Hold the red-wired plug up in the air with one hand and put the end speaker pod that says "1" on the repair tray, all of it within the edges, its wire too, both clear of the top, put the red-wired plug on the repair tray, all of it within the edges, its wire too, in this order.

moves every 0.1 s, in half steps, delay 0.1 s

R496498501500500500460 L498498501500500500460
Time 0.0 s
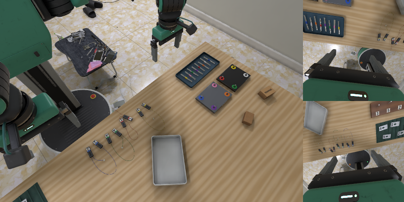C559 R439601282500600501423500436110e351557253 L513625379500600501423500436110e491583469

R500508511500498500460 L495498498497500499460
R506526528500496500460 L491500493495502498460
R512544549500494500460 L486504486493504494460
R515558565499492498460 L482508481491504493463
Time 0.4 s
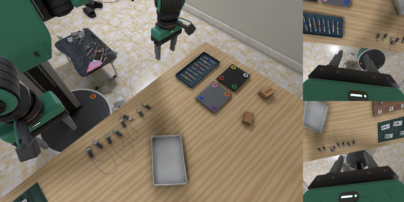C559 R440605286500600501424500435056e352558254 L511626378501600498423500436058e490583470

R519568574499490498477 L482508479489506493500
R519570576500488500500 L482506479486506492500
R517568577500488500500 L481506477486506492500
R519568574500490500500 L482506479488506491500
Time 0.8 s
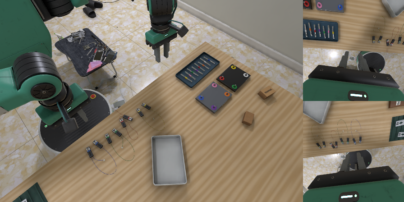C559 R445620302500600500430500429022e362564257 L508628373506599490420499440032e490584471

R519568574500490500500 L482506479488506491500
R519568576501490497500e551530535 L481508477488504491500
R517570577501490497500 L481508477489504493500
R519568574500490500500 L482506479488506491500
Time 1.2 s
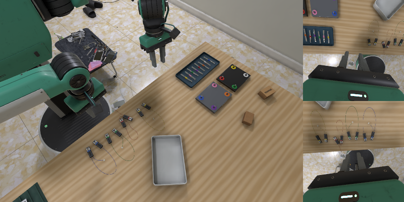C559 R450636319500600500435500424022e373571264 L504630369512597481418499443032e489585472

R517572570500490500500 L482506479488506491500
R517576568499490498500 L482508479488506491500
R512578557499490498500 L480508480490506491500
R511574543502492499500 L482506481491504493500
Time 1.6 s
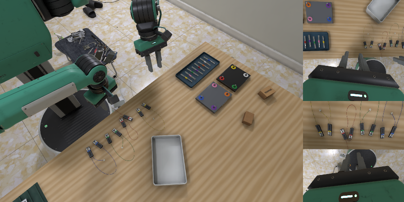C559 R454653334500600500442499419022e384580273 L501632364517595472415499447032e489585472

R507564530502494499500 L486502484492504495500
R502548518499496498500 L489502487494502496500
R500528511 L492502495497502497500
R499510503
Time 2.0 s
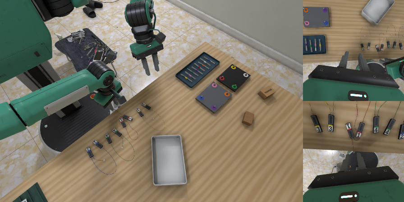C559 R456666340500600500445500416022e389589279 L499633361520592467414500449032e489586472

L496498500
hold
R498498501500498500500
hold
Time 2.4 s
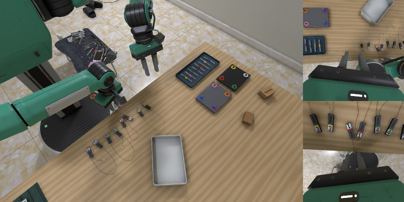C559 R456667340500600500445500416022e389590279 L498633361520592467414500449032e489586472

hold
L496496501
hold
L496496501
hold
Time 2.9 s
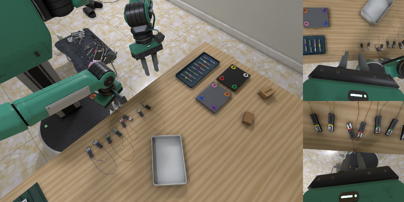C559 R456667340500600500446500416022e389590279 L498633361520592467414500449032e489586472

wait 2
R497502497
R497506497
R497508497
R497508497
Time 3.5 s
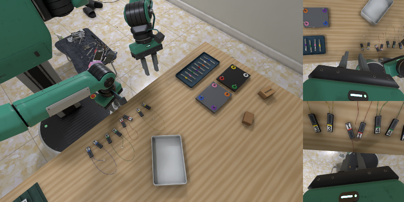C559 R456668340500600500446500416022e389590279 L498633361520592467414500449032e489586473

R497508497
R497508497
R497508499
R497510499
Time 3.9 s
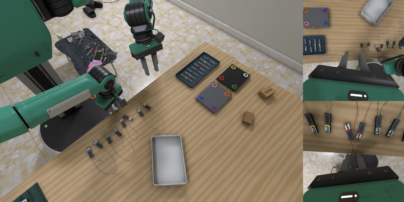C559 R456670339500600500446500416022e389591279 L498633361520592467414500449032e489586473

R498510501
R498508501
R496508501
R496508500
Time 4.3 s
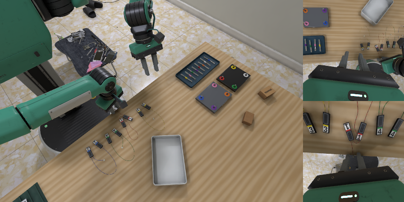C559 R456672339500600500446500416022e389593279 L498633361520592467414500449032e489586473

R497508499
R498498501
hold
hold
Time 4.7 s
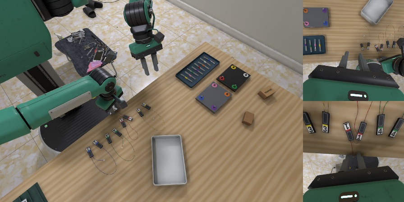C559 R456673339500600500446500416022e389593279 L498633361520592467414500449032e489586473

hold
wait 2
R497498499500500500478
hold
hold
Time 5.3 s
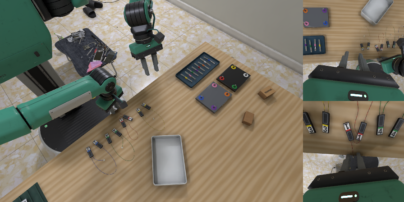C559 R456673339500600500446500416010e389593279 L498633361520592467414500449032e489586473

hold
hold
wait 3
R494496500
hold
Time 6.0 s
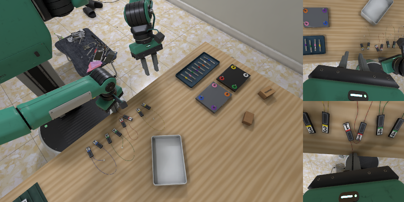C559 R456673339500600500446500416002e389593279 L498633361520592467414500449032e489586473

hold
hold
R502480499501502497500
R503458497502502493500
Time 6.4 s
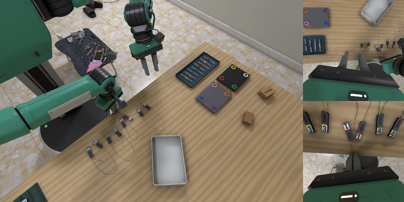C559 R455672339500600500446500416002e389593279 L498633361520592467414500449032e489586473

R506438493505500490500
R508424493505500490500
R510416492505502490500
R509416490504502488500 L495500498
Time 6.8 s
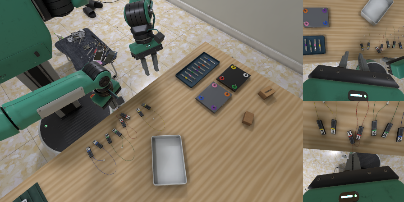C559 R457660338506600502445505417002e386586275 L498633361520592467414500449032e489586473

R508422480506500487500 L486506484
R505430466508500486500 L470514464
R502446446508502486500 L456524444
R498462430506502487500 L447530432
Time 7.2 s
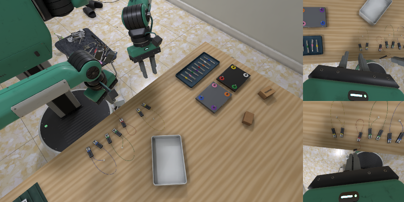C559 R460643333516599507445514417002e380579269 L495635357520592466414500449032e491585468

R495478423506502487500 L443532427
R493488422504502488500 L443532427e536498400
R493490422504500488500 L443534427e531496399
R493490422505500490500 L444536429
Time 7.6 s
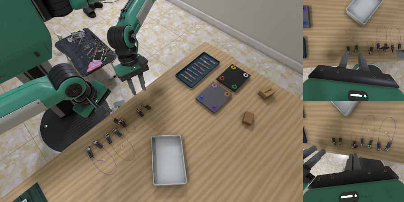C559 R459638317526596510446523419002e368579259 L484643341520592467414500449032e500584449

R493492428505502490500 L447542432
R494492436503502490500 L452552439
R495494451502500493500 L462560454
R496494465502500495500 L473562467
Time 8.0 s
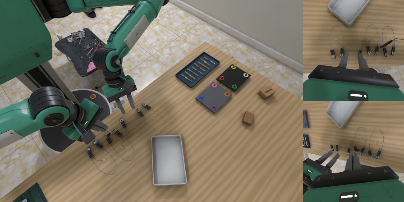C559 R458636301533593513448530420002e357582251 L472653326520592467414500449032e504587426

R498496484 L484552480
R499498496e497494499 L490538489e500514477
Re500494500 L494520496
hold
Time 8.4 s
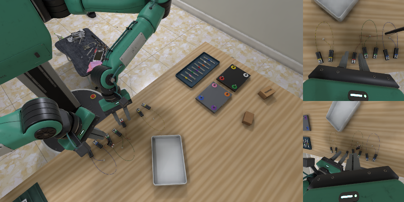C559 R458636296535593514448532421002e354582249 L468665321520592467414500449032e504593417

hold
hold
R498498501
hold
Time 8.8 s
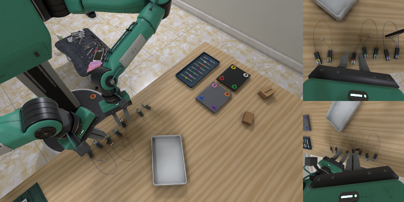C559 R458636296535593514448532421002e354582249 L468665321520592466414500449032e504592417

L498500501
L496504501
L495506504
L495506504
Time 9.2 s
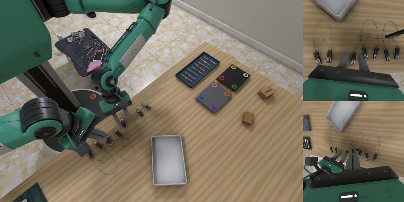C559 R458636296535593514448532421002e354582249 L468666321520592466414500449032e504593417

L494508502
L494508502
L495508504500502500500
L497508503
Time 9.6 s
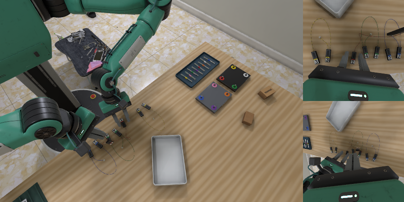C559 R458636296535593514448532421002e354582249 L467668321520592466414500449032e504594417

L496508501
L496510501
L498510501
L498508501
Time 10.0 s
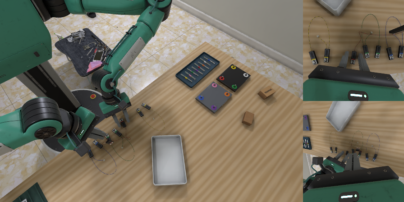C559 R458636296535593514448532421002e354582249 L467670322519592466413500450032e504595417

L498508501
L498508501
L500508500
L498498501
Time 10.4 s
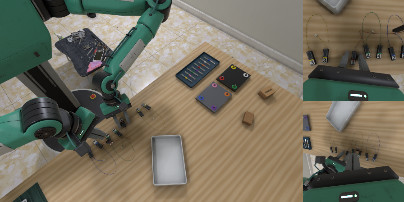C559 R458636296535593514448532421002e354582249 L467672322519592466413500450032e504596417

hold
hold
hold
hold
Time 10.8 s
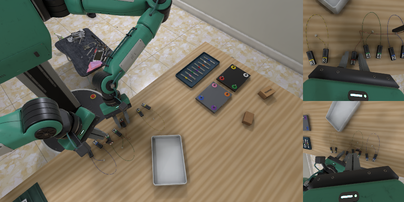C559 R458636296535593514448532421002e354582249 L467672322519592466413500450032e504596416

hold
L500498500500500500468
hold
hold
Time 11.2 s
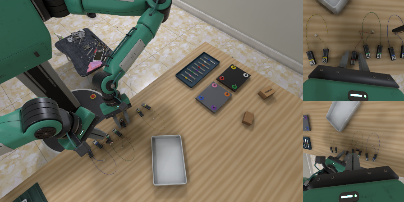C559 R458636296535593514448532421002e354582249 L467672322519592466413500450028e504596416

hold
hold
hold
R502474499 L502476499
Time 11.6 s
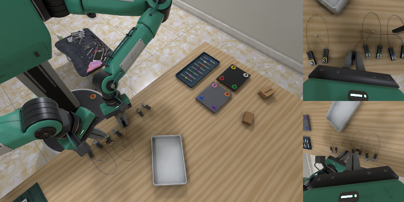C559 R458636296535593514448532421002e354582249 L467672322519592466413500450014e504596416

R506446498501500497500 L506450498
R517422494500500496500 L516426492
R530412489500500494500 L528416483500498500500
R551416481500502494500 L547428472e502462499
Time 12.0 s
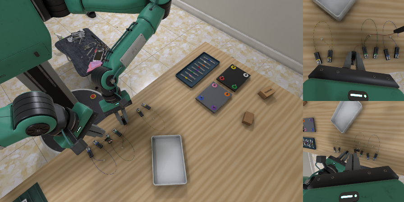C559 R460626295536592515449533421002e354578250 L469663320519592466413500450014e504592418

R569432473502502493500 L565448461
R584452467502500493500 L579472454500498500500
R591468464501500491500 L586490451
R595476463501502491500 L590496450
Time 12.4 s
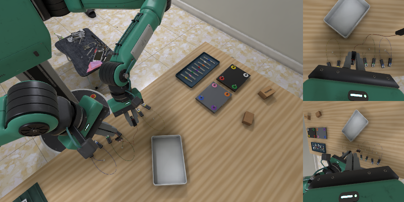C559 R474611289541590516450536421002e363573256 L483651312519592467414500449014e504586417

R595478463501502491500 L590498450
R593484464498502490500 L588504451497498499500
R591494464498502490500 L585512452
R578516469499502492500 L572528459499498498500e495506453
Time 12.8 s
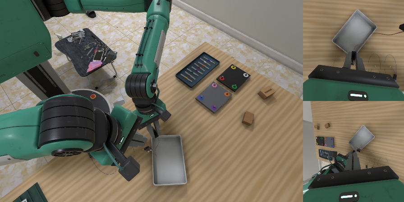C559 R496606281546587516452540422002e378573268 L503652301519592467414499448014e504588411

R561534475500502494500 L558542466e495508457
R538540482 L537542478
R520534491499502496500 L519534489
R505518496 L507518495
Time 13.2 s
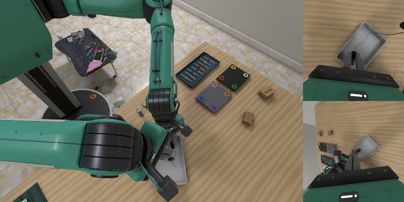C559 R510612275549586516452542423002e391578283 L516660293520592467415500448014e503590404

hold
hold
hold
hold
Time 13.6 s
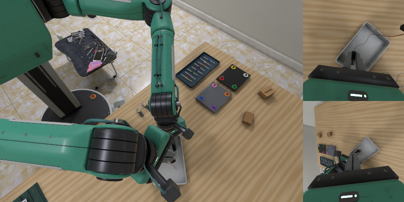C559 R511615274550585516453542423002e392579284 L517663293520592467415500448014e503592403

R496498501
R496500501
R494502502 L498502501
R494506502 L498508501
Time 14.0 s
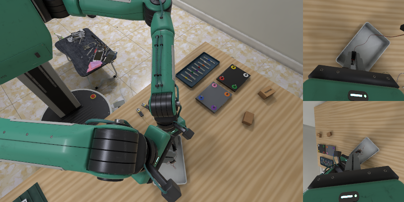C559 R511615274550585516452542423002e393579285 L517663293520592467415500448014e503592403

R496508500 L497510499
R496510500 L497508499
R494508502 L496506501
R494508502 L496508501
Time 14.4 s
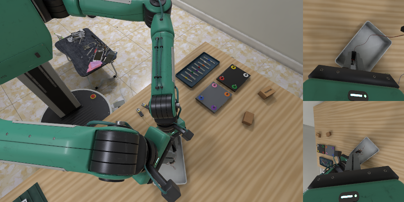C559 R511617274550585516453542423002e392580284 L517665292520592467415500448014e503593402

R494508502 L498508501
R496510501 L498508501
R496508500 L496508501
R494508502 L496508501
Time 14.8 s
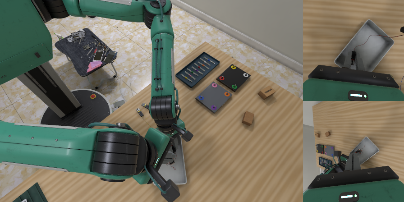C559 R511620274550585515452542423002e392582284 L517667293520592467415500448014e503594402

R494508502 L498508501
R496508500 L498508501
R496508500 L497508499
R494508502 L497508499
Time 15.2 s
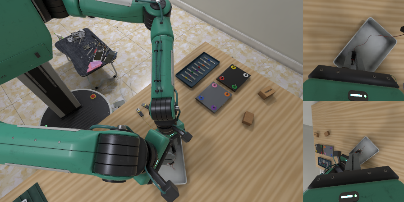C559 R511622274550585516452542423002e392583283 L517670293520592467415500448014e503595402

R494508502 L498508501
R496508500 L498508501
R496508501 L496508501
R494496502 L498498501
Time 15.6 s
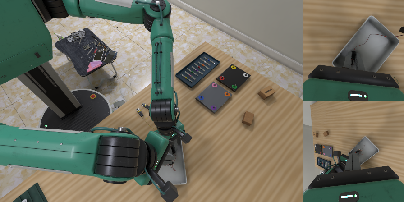C559 R511624274550585515453542423002e392584283 L517672292520592467415500448014e502596402

hold
R496494500 L498498501
hold
hold
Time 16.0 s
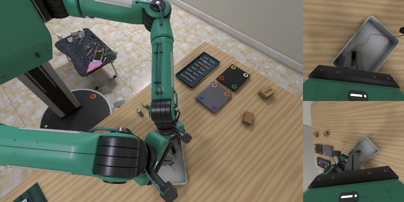C559 R511624274550585516452542423002e392584283 L517672292520592467415500448014e502596402

hold
L496496501
L496494501
hold
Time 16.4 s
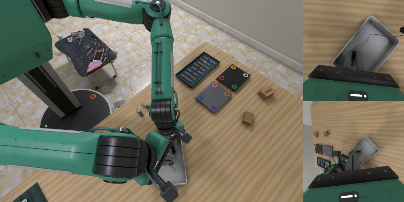C559 R511624274550585516453542423002e392584283 L517671293520592467415500448014e502596402

hold
hold
hold
hold
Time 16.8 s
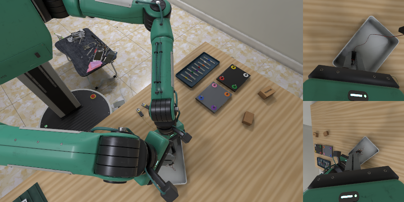C559 R511624274550585516453542423002e392584283 L517671293520592467415500448014e502596402

R494498502
R492498503
hold
hold
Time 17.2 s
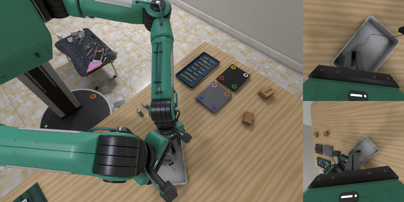C559 R511624274550585515452542423002e391584282 L517671293520592467415500448014e502596402

hold
R496496501 L498498501500500500514
hold
hold
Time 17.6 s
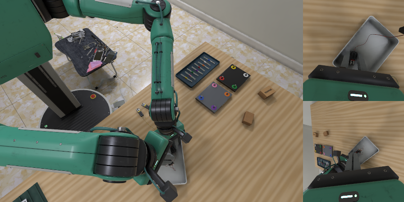C559 R511624274550585516452542423002e391584282 L517671293520592467415500448028e503596402

hold
hold
hold
L496484501
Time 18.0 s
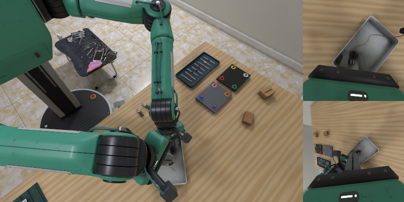C559 R511624274550585516452542423002e391584282 L517671293520592467415500448028e502596402

L496462501
L498436505
L497416516
L495420538e507462538
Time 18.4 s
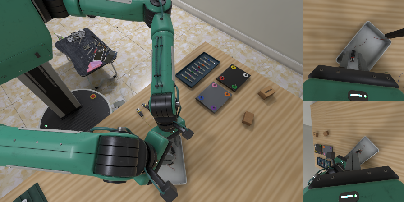C559 R511624274550585516453542423002e391584282 L517661293520592467415500447028e503593403

L491442569
R494504507 L491466591
R494516513495498498500 L492480599
R494530519490498497500 L493488596
